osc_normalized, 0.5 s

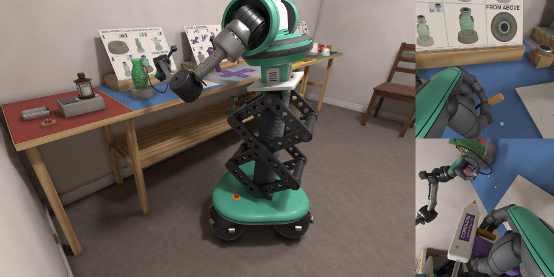R 424 -247 889, -71 70 -4, 64 63 -45, 49, tips 15 15 124, 24 79 126, 7 79 126, -10 41 62, -21 39 56. L 567 5 827, -11 -64 -76, -97 25 -7, 0, tips 17 -39 107, 19 -51 108, 7 -45 63, -10 -43 56, -22 -42 51. Base. Camera -222 1031 1151, 42 -77 -49, -88 -47 0

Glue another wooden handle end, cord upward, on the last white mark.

[0.000, 0.000, 0.000, 0.000, 0.000, 0.000, 0.30, 0.000, 0.000, 0.000, 0.000, 0.000, 0.000, 0.000, 0.000, 0.000, 0.000, 0.000, 0.000, 0.000, 0.000, 0.000, -0.069, 0.035, -0.117, 0.460, -0.159, -0.239, 1.00, 0.000, 0.000, 0.000, 0.000, 0.000, 0.000, 0.000, 0.000, 0.000, 0.000, 0.000, 0.000, 0.000, 0.000, 0.000, 0.000, 0.000, 0.000]
